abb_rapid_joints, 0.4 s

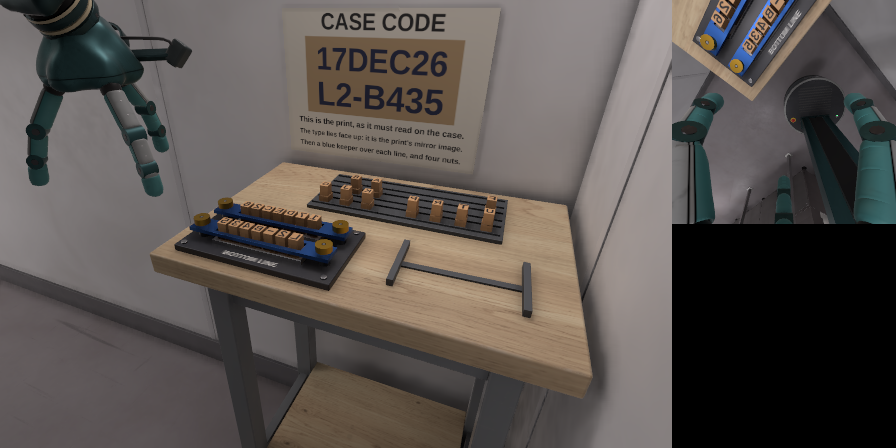R joints -43 1 130 7 -91 172, 312 235 178, 0 0 -100, -59 -81 0, 148, tips 0 -84 152, 73 42 153, -74 42 153. Torso joints 823. Base. Camera 371 -286 354, 34 80 -50, 92 -40 -1
MoveAbsJ [-43.0,0.6,129.9,7.1,-91.0,171.6], vmax, fine, tool0;
g_MoveTo 147.8;
Set_thumb [0.0,-83.9,152.2];
Set_index [72.7,42.0,152.6];
Set_middle [-73.5,42.5,152.8];
Set_torso [822.5];
Set_base [0.0,0.0,0.0];

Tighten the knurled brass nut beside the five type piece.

Stop;
